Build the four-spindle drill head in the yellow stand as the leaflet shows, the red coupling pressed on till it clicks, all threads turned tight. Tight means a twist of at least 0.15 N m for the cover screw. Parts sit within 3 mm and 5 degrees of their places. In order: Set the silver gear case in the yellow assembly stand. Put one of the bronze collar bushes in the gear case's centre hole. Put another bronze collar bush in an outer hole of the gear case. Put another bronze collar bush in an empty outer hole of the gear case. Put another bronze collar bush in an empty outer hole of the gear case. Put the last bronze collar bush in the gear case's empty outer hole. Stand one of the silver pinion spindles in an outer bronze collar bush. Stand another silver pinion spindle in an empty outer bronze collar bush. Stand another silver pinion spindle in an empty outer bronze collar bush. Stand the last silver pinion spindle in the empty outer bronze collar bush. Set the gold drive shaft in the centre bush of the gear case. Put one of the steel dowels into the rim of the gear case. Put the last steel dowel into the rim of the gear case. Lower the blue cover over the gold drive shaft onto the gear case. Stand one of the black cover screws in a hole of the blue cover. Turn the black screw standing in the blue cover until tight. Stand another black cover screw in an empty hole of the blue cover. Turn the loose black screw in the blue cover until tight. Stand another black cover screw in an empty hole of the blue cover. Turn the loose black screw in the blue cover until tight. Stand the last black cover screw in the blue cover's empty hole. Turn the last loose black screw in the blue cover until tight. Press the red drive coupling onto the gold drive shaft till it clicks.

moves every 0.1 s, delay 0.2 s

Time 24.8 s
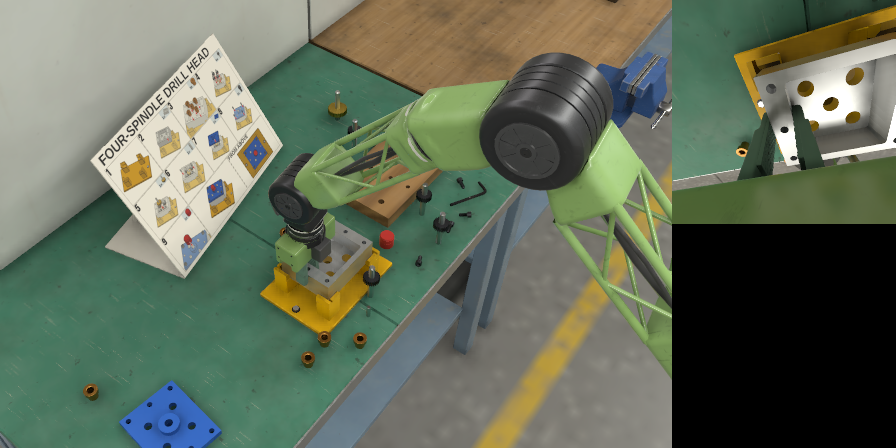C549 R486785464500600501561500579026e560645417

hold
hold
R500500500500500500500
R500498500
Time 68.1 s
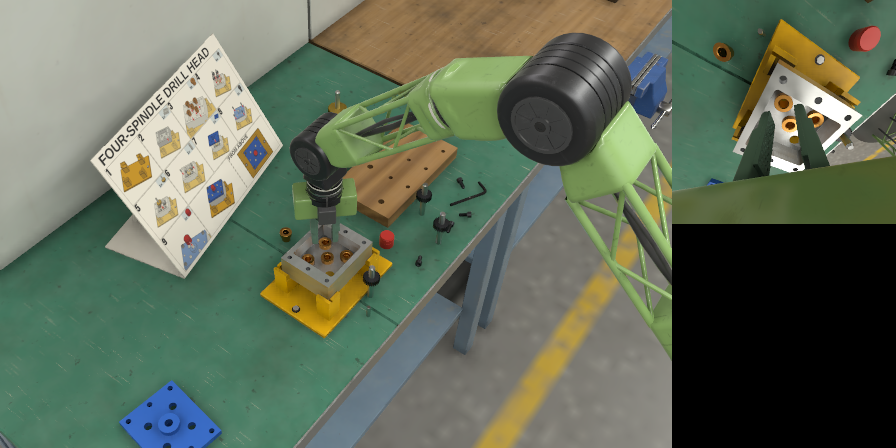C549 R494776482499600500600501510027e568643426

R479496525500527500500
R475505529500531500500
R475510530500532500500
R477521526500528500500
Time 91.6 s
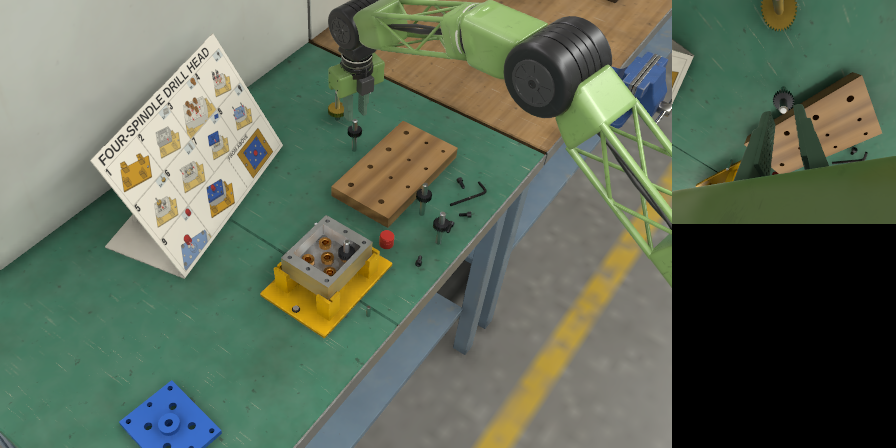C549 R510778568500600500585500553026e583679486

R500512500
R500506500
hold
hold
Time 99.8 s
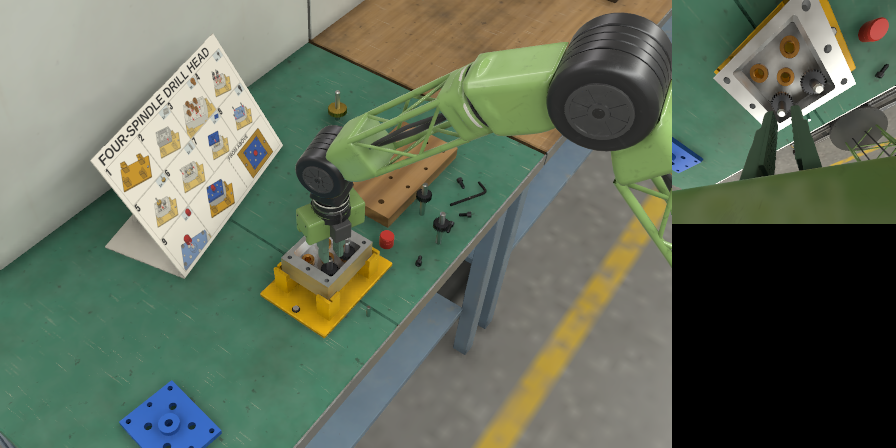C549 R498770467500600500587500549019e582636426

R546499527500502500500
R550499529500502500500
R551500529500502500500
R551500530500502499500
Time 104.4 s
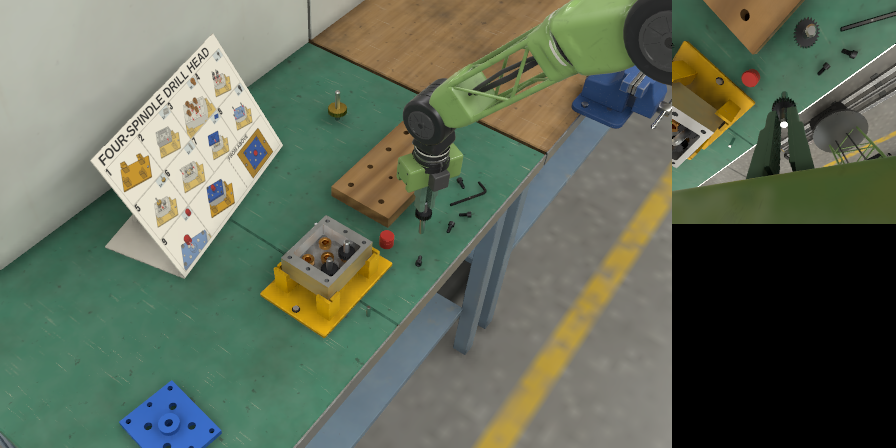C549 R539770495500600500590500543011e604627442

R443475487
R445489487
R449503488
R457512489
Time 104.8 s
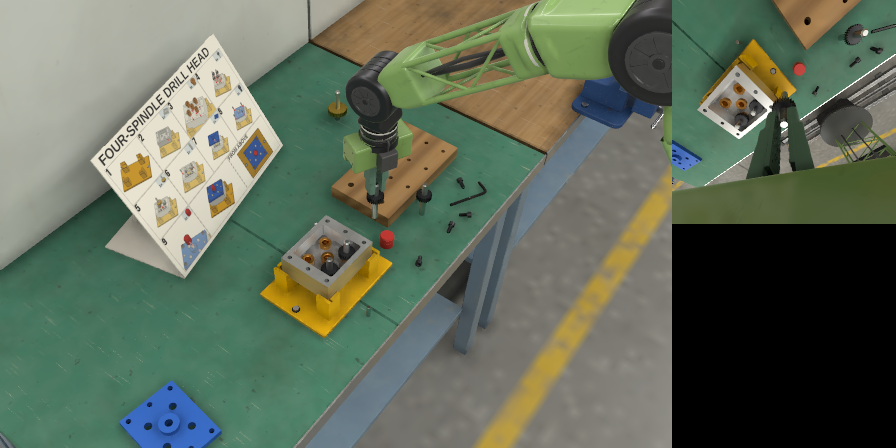C549 R511753488501600500590500543011e592631434

R471521493
R483525496
R493519499
R498511500
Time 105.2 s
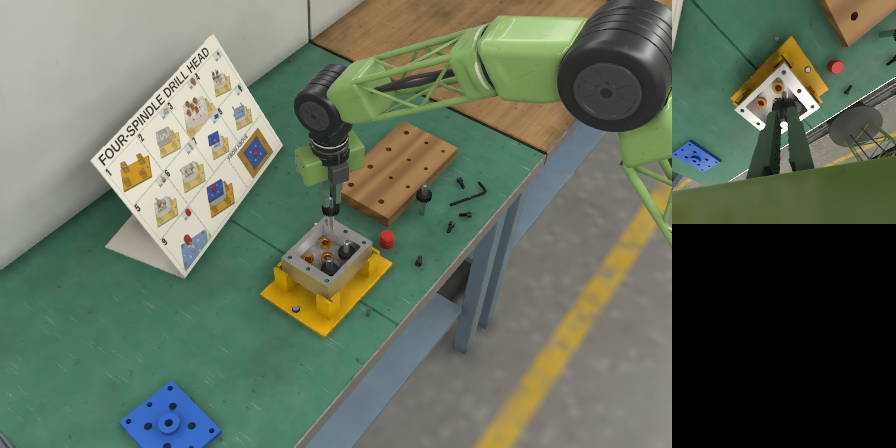C549 R495758484501600500590500543011e583638434

R501504500
hold
R500500500
hold
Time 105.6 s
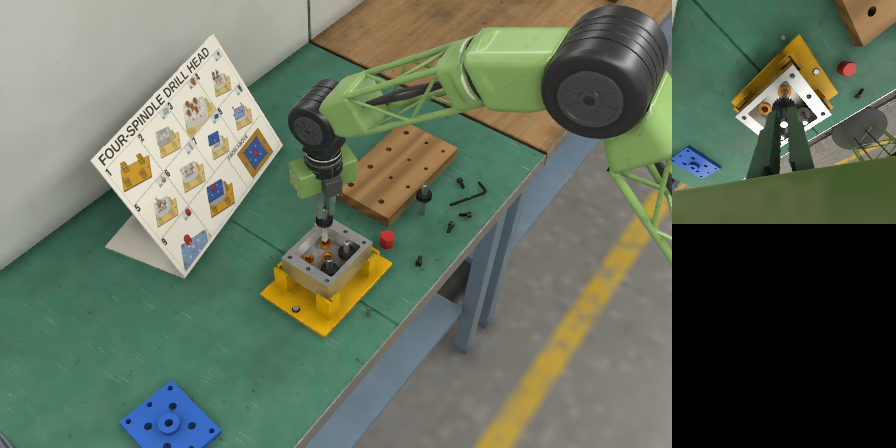C549 R494764484500600500590500543011e580641435

hold
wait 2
R500501500500499500500
R500502500
R500503500
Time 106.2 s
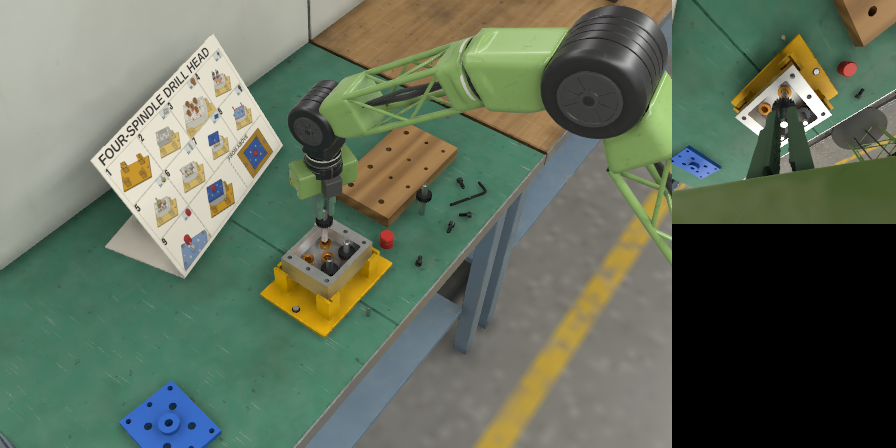C549 R494764484500600500590500544011e580641435

R500504500
R500505500
R500505500
R500505500
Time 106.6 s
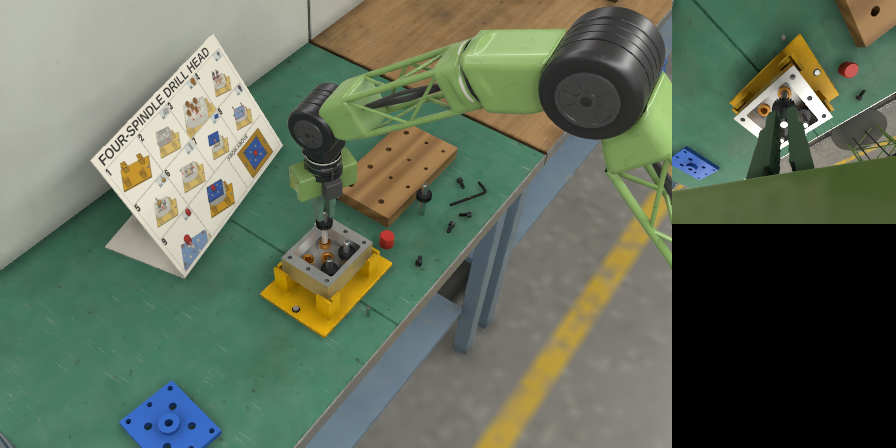C549 R494766484500600500590500544011e579642435

R500505500
R500505500
R500504500
R500504500
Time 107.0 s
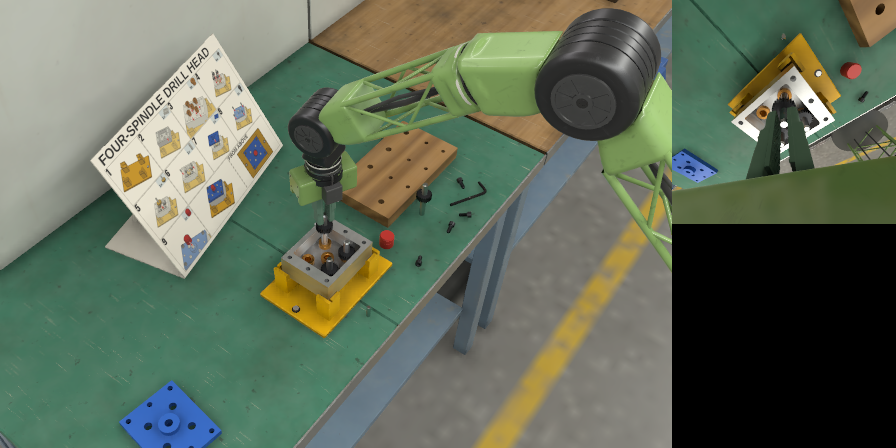C549 R494768484500600500590500544011e578643436

R500505500
R500505500
R500504500
R500504500
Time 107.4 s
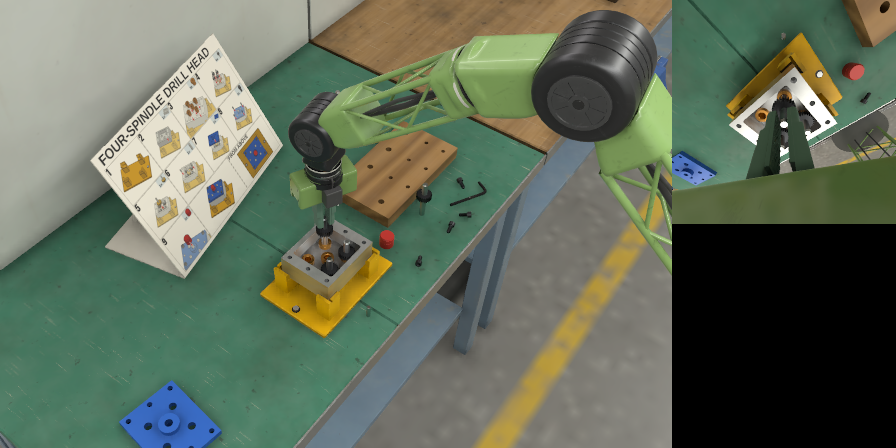C549 R494771484500600500590500544011e577644436

R500505500
R500505500
R500504500
R500505500
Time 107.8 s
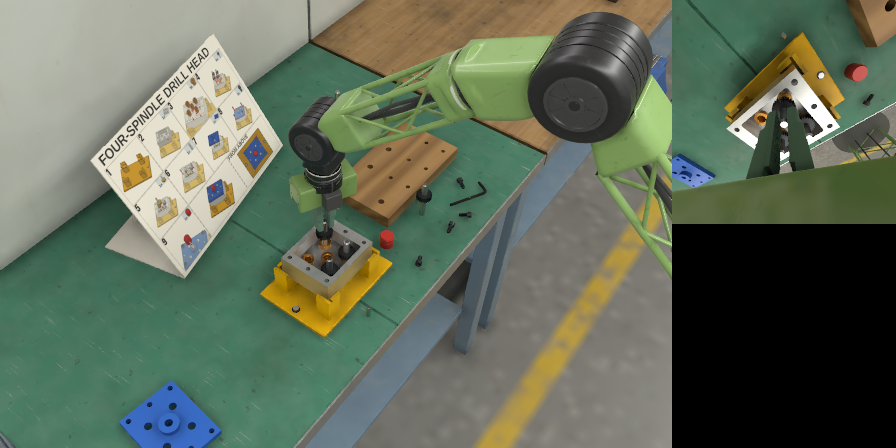C549 R493773484500600500590500544011e577645436

R500505500
R500505500
R500505500
R500505500
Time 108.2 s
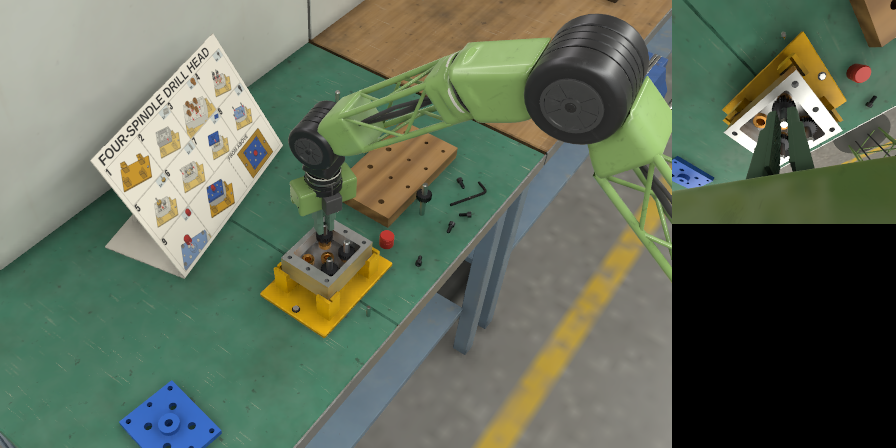C549 R493775484500600500590500544011e576646437

R500504500
R500504500
R500504500
R500503500
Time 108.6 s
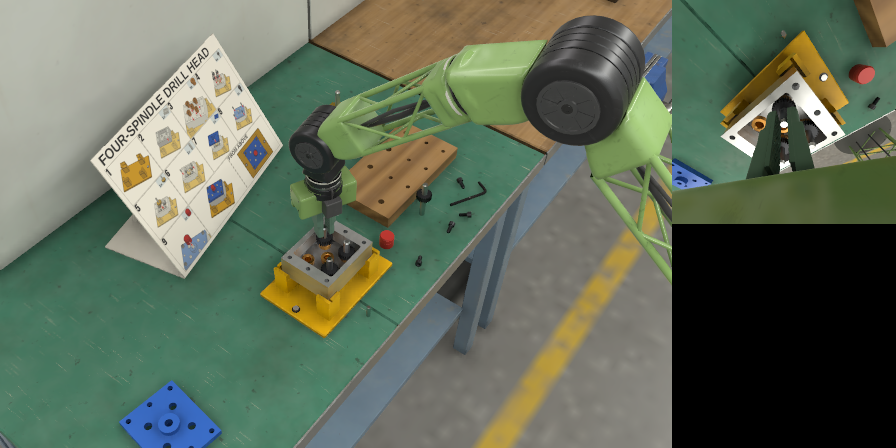C549 R493777484500600500590500544011e575646437

R500502500
hold
R500501500500500500510
R500501500500500500508
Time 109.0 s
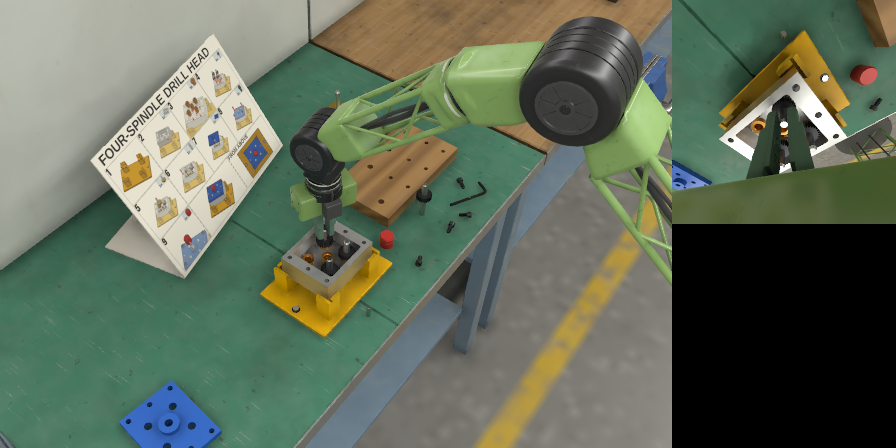C549 R493778484500600500590500544011e575647438

hold
hold
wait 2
R500495500
R501490500
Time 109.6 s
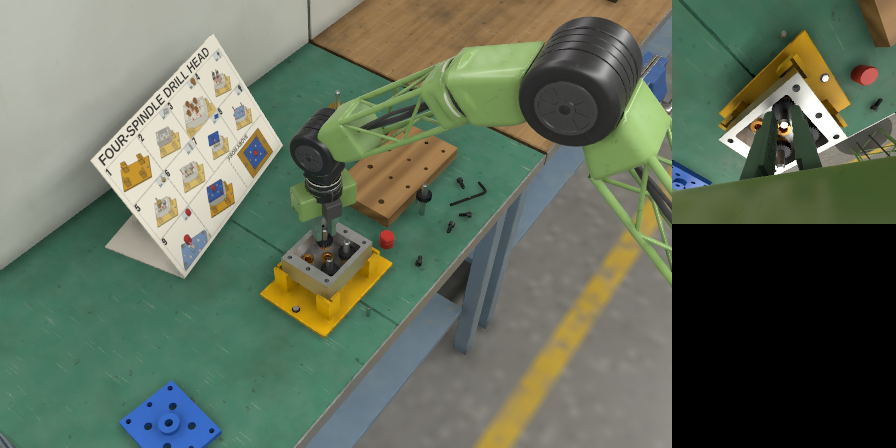C549 R493778484500600500590500544019e575647438

R502482501
R505477504
R514482510500501500500
R525491516500501500507
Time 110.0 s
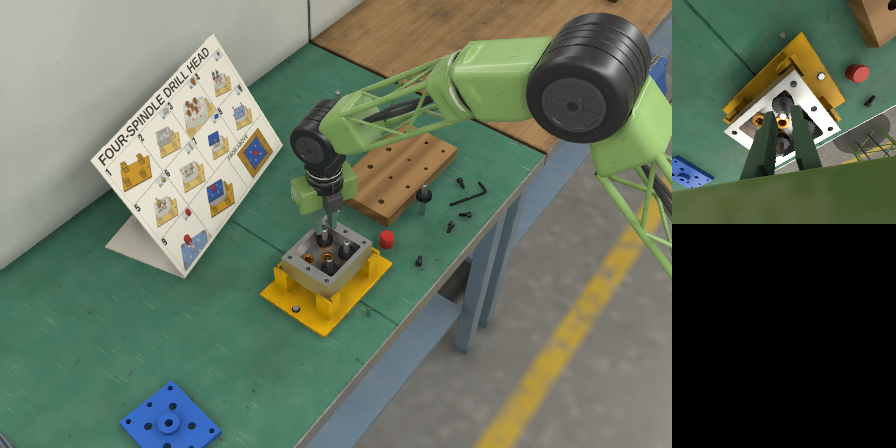C549 R494773484500600500590500544019e577645437

R535498523500501500500
R542499528500502500500
R547499531
R548500531500501499500
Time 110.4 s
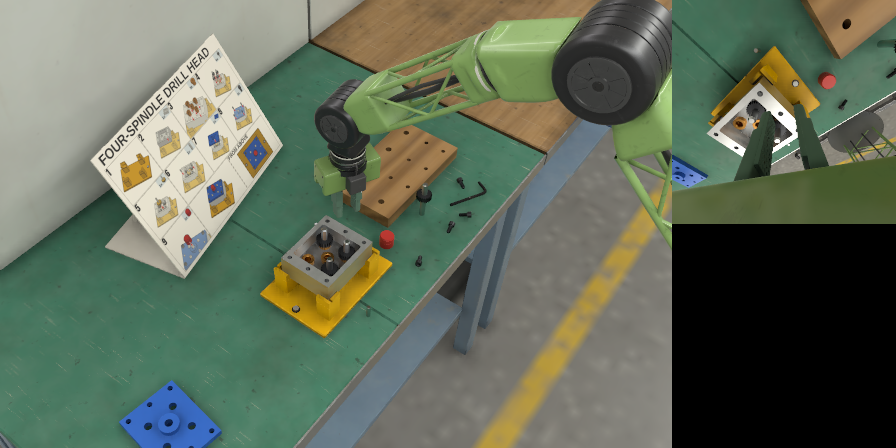C549 R509769494500600500591500542026e587638441

R548500532500502499500
R547500532500502500500
R546500530500502500500
R541501526
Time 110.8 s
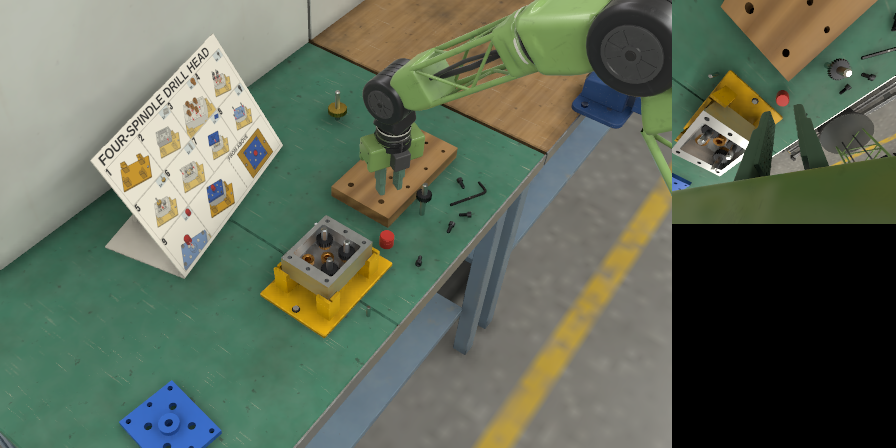C549 R530769509500600500592500540026e599634449

R530506520
R519510513
R510511506
R503509502
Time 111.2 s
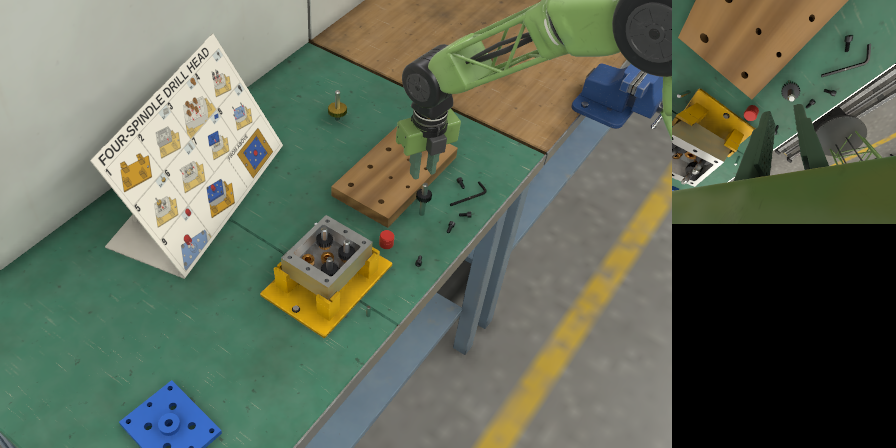C549 R543771517500600500592501539026e605633454

R500505501501501500500
R500502500
hold
hold
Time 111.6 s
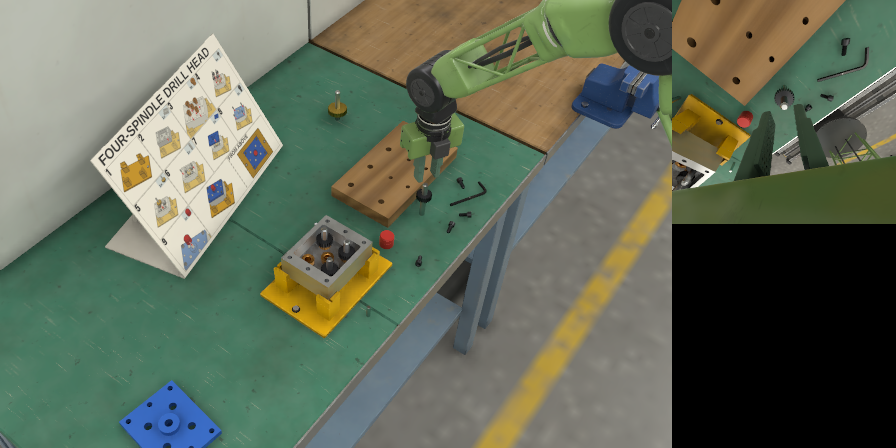C549 R545774518500600500592500538026e606634456

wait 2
R500502500
R500504501
R500510501
R500516500
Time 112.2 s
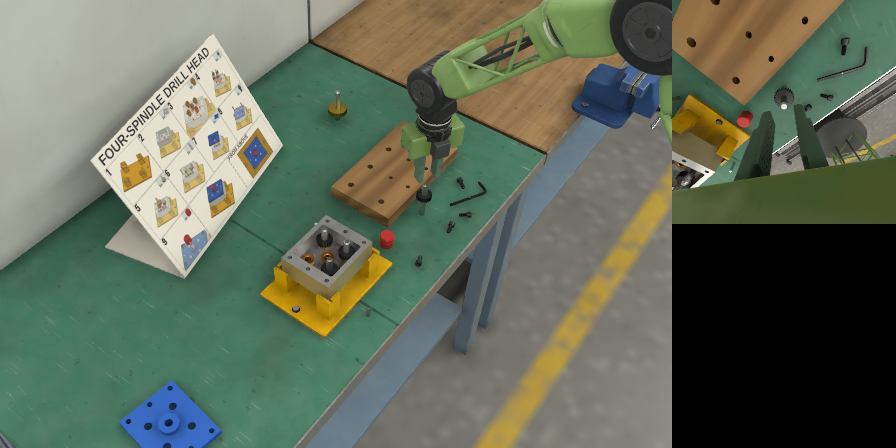C549 R545774518500600500592500538026e605635456

R500519500
R500518500
R500512500
R500506500
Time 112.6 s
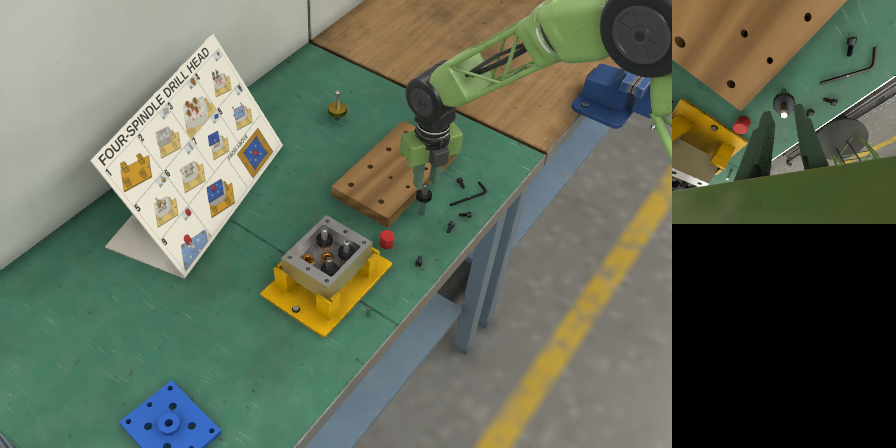C549 R545781518500600500592500538026e603638459

hold
R500501500
R500500500499500500474
hold
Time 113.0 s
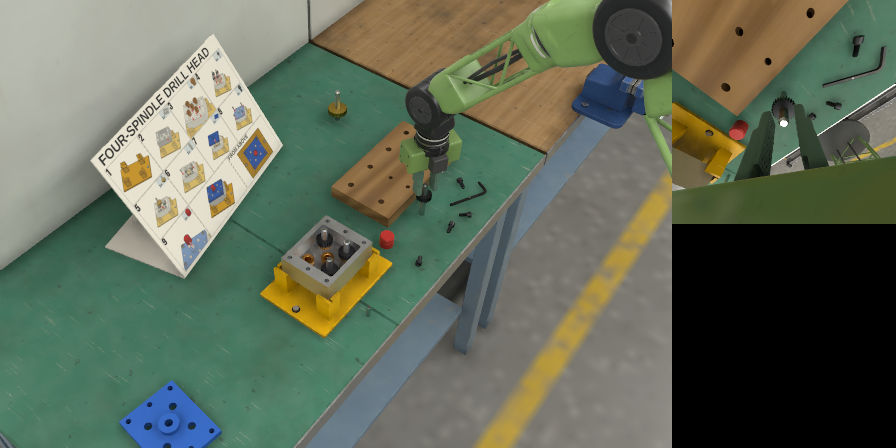C549 R545784518500600500592500538026e602639460

R500500500
hold
hold
hold
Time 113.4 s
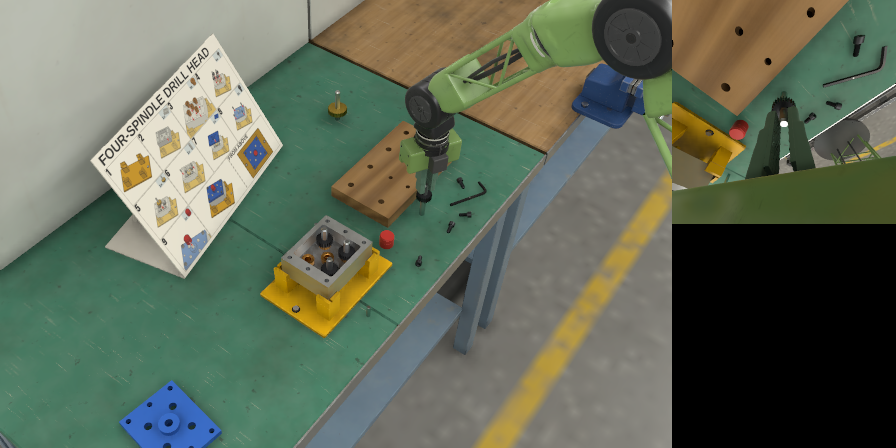C549 R545784518500600500592500538011e602639460

hold
hold
R498497498
R494491495
